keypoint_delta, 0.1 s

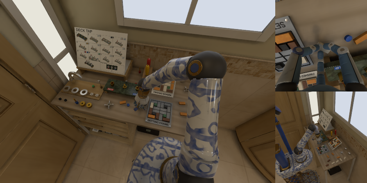R 21 713 412, -7 100 7, -55 -9 83, 14, tips 0 -14 145, 15 6 147, -13 5 146. Base. Camera 751, 0 80 60, 100 0 0

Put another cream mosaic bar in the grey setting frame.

R504491501492499511507502489t500502499i492498497m508498497 B500500500
